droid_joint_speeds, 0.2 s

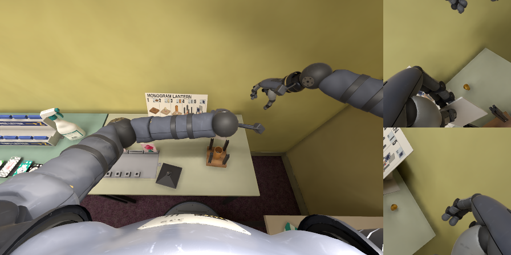R joints 85 63 -97 99 80 -43 9, 575 -281 291, 0 0 -100, 87 50 0, 55, tips 15 12 124, 24 82 126, 7 82 125, -10 40 66, -21 39 59. L joints 56 3 -81 102 17 -95 77, 462 -114 241, 5 -1 -100, -99 15 -6, 0, tips 15 -40 124, 24 -52 125, 6 -53 125, -10 -43 56, -22 -42 51. Torso joints 787. Base. Camera 121 2 758, 55 2 -84, 4 -100 0

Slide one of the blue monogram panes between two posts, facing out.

[0.00, 0.00, 0.00, 0.00, -0.01, 0.00, 0.01, 0.43, 0.000, 0.000, 0.000, 0.000, 0.000, 0.000, 0.000, 0.000, 0.000, 0.000, 0.000, 0.000, 0.000, 0.000, 0.000, -0.06, -0.21, -0.02, -0.23, -0.14, -0.13, 0.20, 1.00, 0.000, 0.000, 0.000, 0.000, 0.000, 0.000, 0.000, 0.000, 0.000, 0.000, 0.000, 0.000, 0.000, 0.000, 0.000, 0.000, 0.000, 0.000, 0.00]
